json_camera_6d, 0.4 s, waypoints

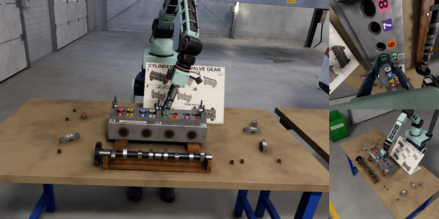R 7 -5 1123, -35 87 36, 4 40 -92, 29. Base. Camera 1387, 7 -92 -39
{"arm": {"position": [0.007, -0.005, 1.123], "rotation": [0.937, 0.303, 0.173, 0.041, 0.397, -0.917], "gripper": 0.029}, "base": [0.000, 0.000, 0.000]}

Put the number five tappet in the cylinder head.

{"arm": {"position": [0.007, -0.006, 1.123], "rotation": [0.937, 0.303, 0.173, 0.041, 0.397, -0.917], "gripper": 0.041}, "base": [0.000, 0.000, 0.000]}
